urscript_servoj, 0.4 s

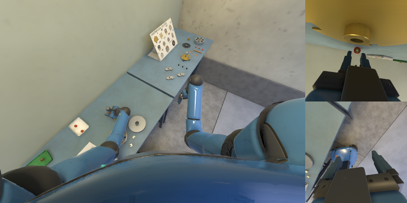R joints 15 11 104 0 -115 -15, 475 -324 179, 0 0 -100, 0 -100 0, 94. L joints -13 13 55 -62 -69 -77, 551 297 33, 35 76 -54, -91 41 0, 29. Torso joints 845. Base. Camera 97 -11 895, 50 -8 -86, -17 -99 0
servoj([0.2672, 0.1921, 1.8210, -0.0001, -2.0105, -0.2673]) # right
rq_move(0) # right
servoj([-0.2228, 0.2355, 0.9605, -1.0768, -1.2044, -1.3467]) # left
rq_move(176) # left
set_torso([0.845])
set_base([0.000, 0.000, 0.0000])

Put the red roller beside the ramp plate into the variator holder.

servoj([0.2666, 0.1941, 1.8170, -0.0004, -2.0092, -0.2668]) # right
servoj([-0.1810, 0.3422, 0.9421, -0.8577, -1.3816, -1.3425]) # left
rq_move(187) # left
set_base([0.000, 0.000, -0.0004])
